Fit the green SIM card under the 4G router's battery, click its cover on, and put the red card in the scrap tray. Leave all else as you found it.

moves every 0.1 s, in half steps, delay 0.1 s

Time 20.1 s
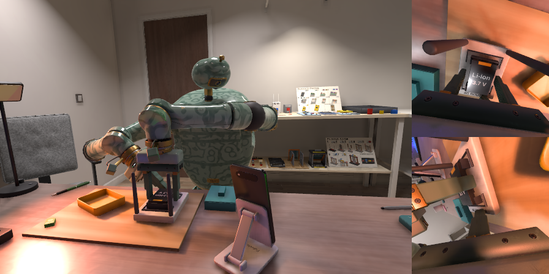C511 R466571404571565472439576523000e381554473 L466573391500600502402500521064e531520420

L498500498500500500471
hold
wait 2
L500500500
L500496500
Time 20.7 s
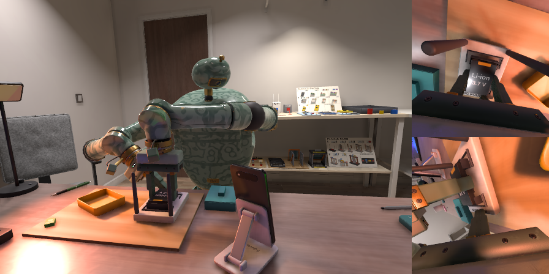C511 R466571404571565472439576523000e381554473 L466573390500600502402500521049e531520420

L500492500
L500488500
L500484498
L500482498
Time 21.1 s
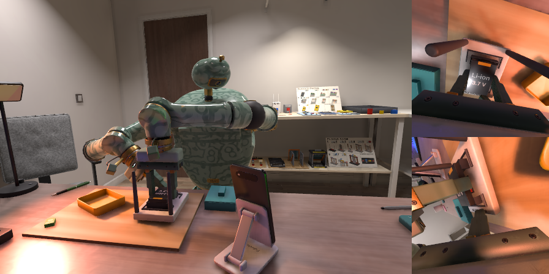C511 R466571404571565472439576523000e381554473 L466571391500600502402500521049e531520420

L500484500
L498490500
hold
hold
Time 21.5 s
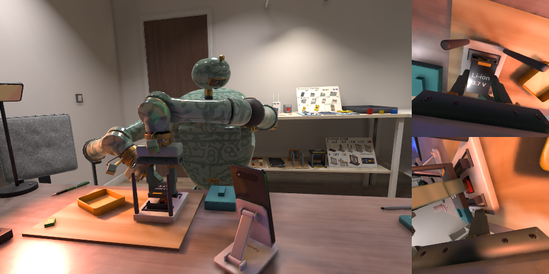C511 R466571404571565472439576523000e381554473 L466568390500600502402500521049e531518421

hold
L510482501
R500518502 L522466505
R500498502 L547466512
R500472500505498509500 L570474517
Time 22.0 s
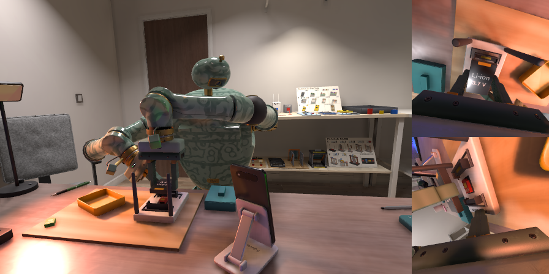C511 R466571404571565472439576523000e381554473 L468565391500600502402500521049e534516420

R501446490509496523500 L586484522
R503436478515492540500 L591490526
R503458460519488553500 L596500525
R503484448520484563533 L594502523
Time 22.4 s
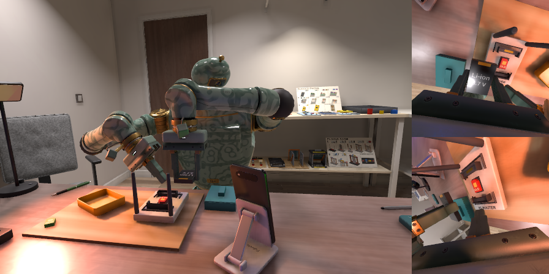C511 R466562401560577479427563526000e385542463 L485561395500600501402500521049e554511416

R503504444519484567500 L588502522
R503514446518486565500 L580502521
R499526460511490552500 L562504516
R497534477507492539500 L543506512
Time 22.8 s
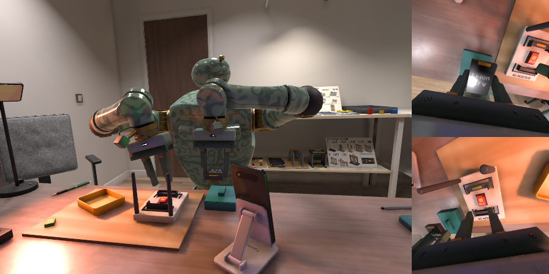C511 R467561390519598498404519523033e409523444 L504561399500600502402500521049e574511417

R497526492503496521500 L521504507
L508502503
R500502502
hold
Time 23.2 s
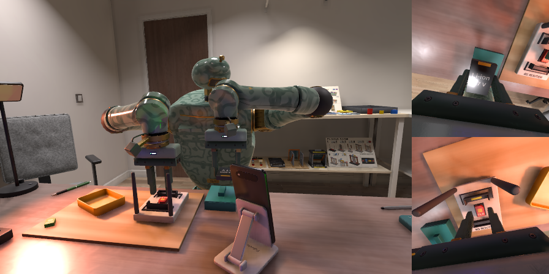C511 R466566386500600502402500520033e419521441 L510562400500600502402500521049e580511418

hold
hold
L499498504
hold
hold
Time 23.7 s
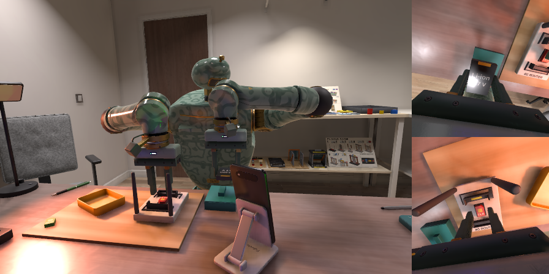C511 R466566387501600501402500520033e419521441 L510562401500600502402500521049e580511418

hold
R503500506500498502500
R505504511499498504500
R503516506 L502498502
R502528502
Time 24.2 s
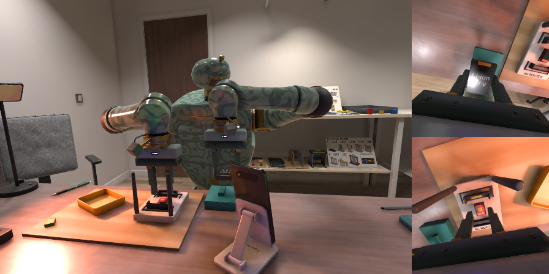C511 R467567388499600501402499519033e419521441 L510562401500600502402500521049e580511418

R500526502
R500512502
R500502502
hold
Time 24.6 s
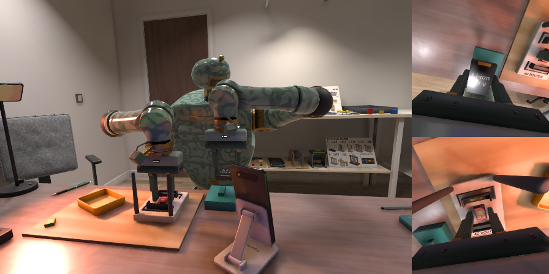C511 R467571388499600501402499519033e418524441 L510562401500600502402500521049e580511418

hold
R500498502500500500474
hold
hold
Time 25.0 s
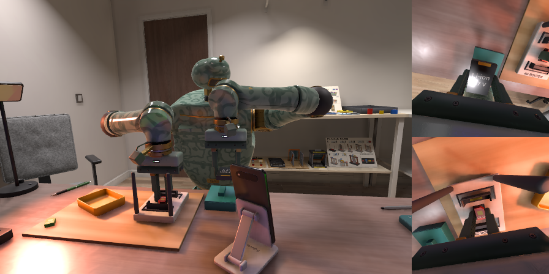C511 R467571388499600501402499519019e418524441 L510562401500600502402500521049e580511418

R500500500
R500496500
R498476502
R492456503
R463452505
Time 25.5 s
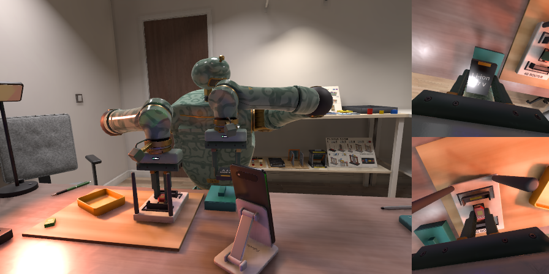C511 R466568388499600501402499519019e418523441 L510562401500600502402500521049e580511418

R431460505
R411478500
R406492492
R406498477
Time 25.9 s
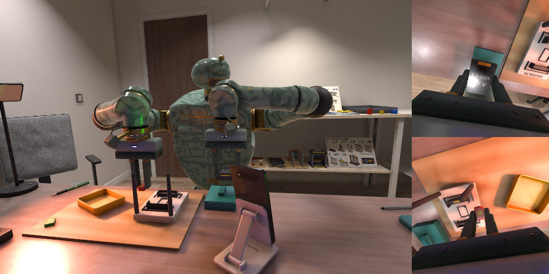C511 R451562388500600501402499519019e410518445 L510562401500600502402500521049e580511418

R410500464
R415502454
R420510449
R437534457
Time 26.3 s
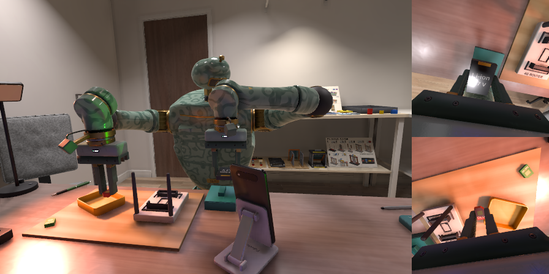C511 R432562380500600502402499519019e406520446 L510562401500600502402500521049e580511418

R456556470
R476560485
R493548495
R502530500
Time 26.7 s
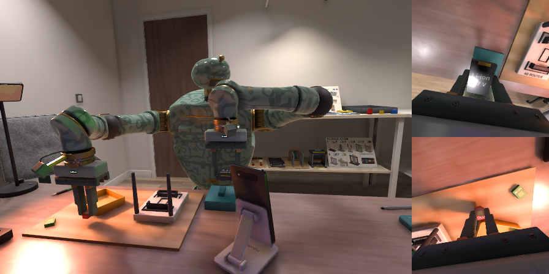C511 R423573374499600502402499519019e409527444 L510562401500600502402500521049e580511418

R502514502498500500514
R502506502
hold
hold
